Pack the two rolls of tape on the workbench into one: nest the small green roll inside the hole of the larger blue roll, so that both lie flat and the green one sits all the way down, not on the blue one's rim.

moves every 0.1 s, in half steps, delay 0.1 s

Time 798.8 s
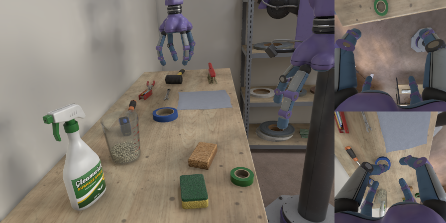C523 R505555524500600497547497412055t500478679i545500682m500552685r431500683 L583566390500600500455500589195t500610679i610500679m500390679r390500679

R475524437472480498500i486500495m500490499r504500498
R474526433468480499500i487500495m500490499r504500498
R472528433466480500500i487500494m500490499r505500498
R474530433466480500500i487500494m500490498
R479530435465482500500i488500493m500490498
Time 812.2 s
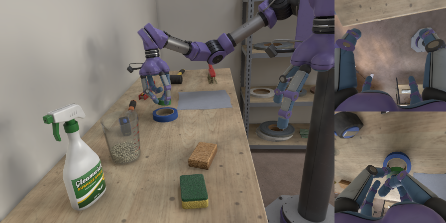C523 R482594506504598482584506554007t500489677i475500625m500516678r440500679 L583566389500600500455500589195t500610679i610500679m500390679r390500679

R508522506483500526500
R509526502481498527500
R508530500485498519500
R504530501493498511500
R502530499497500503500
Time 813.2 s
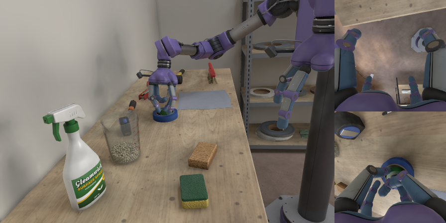C523 R483606507484594469580530552007t500489677i475500625m500516678r440500679 L583566390500600500455500589195t500610679i610500679m500390679r390500679

hold
Rt500496499m500505500
Rt500494500
Rt500494500
Rt500493500m500505501
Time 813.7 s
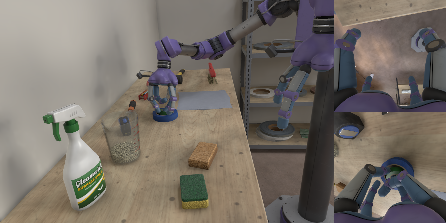C523 R483606507484594469580530552015t500485677i475500625m500519678r440500679 L583566390500600500455500589195t500610679i610500679m500390679r390500679

Rt500495501m500503501
hold
hold
Rt500499501
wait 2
R500488500
R500472500
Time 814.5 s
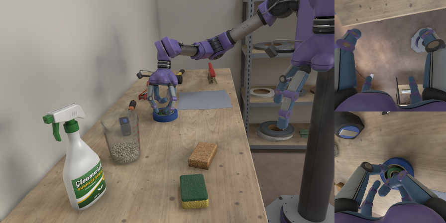C523 R483606507484594469580530552025t500478679i475500625m500522679r440500679 L583566390500600500455500589195t500610679i610500679m500390679r390500679

R502450506
R505434511
R509424516
R510422518
R507430517
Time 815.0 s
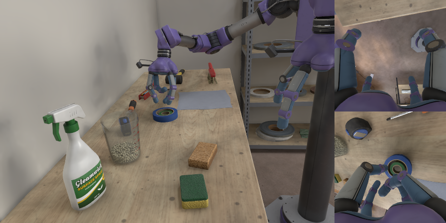C523 R484590510484594469580531552025t500478679i475500625m500522679r440500679 L583566390500600500455500589195t500610679i610500679m500390679r390500679

R506442513
R504462507
R501476504
R501490502
hold
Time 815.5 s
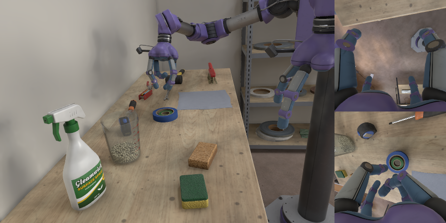C523 R485579512484594469580530552025t500478679i475500625m500522679r440500679 L583566390500600500455500589195t500610679i610500679m500390679r390500679

hold
R500500500
Rt500487500i518500527m500513500r521500500
Rt500481500i565500552m500524500r513500500
Rt500476500i569500547m500525500r506500500
Rt500484500
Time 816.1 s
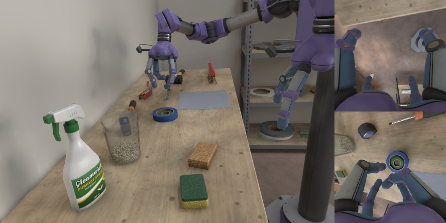C523 R486579512484594469580530552047t500466679i494500653m500533679r452500679 L583566390500600500455500589195t500610679i610500679m500390679r390500679

Ri526500507
hold
hold
Ri502500500
hold
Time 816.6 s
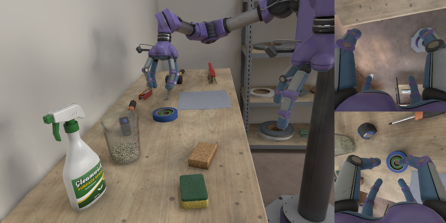C523 R486579512484594469580530552079t500451679i549500679m500550679r450500679 L583566390500600500455500589195t500610679i610500679m500390679r390500679

hold
hold
hold
hold
hold
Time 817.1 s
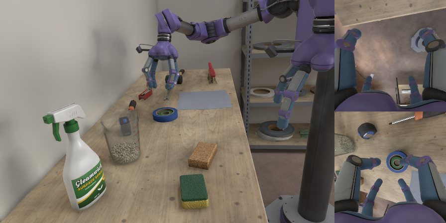C523 R486579512484594469580530552080t500451679i549500679m500550679r450500679 L583566390500600500455500589195t500610679i610500679m500390679r390500679

hold
hold
hold
hold
hold
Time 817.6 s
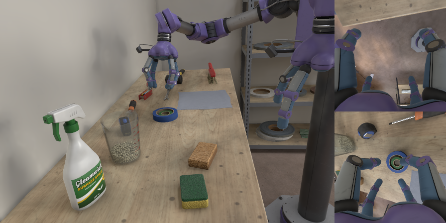C523 R486579512484594469580530552080t500451679i549500679m500550679r450500679 L583566390500600500455500589195t500610679i610500679m500390679r390500679

done
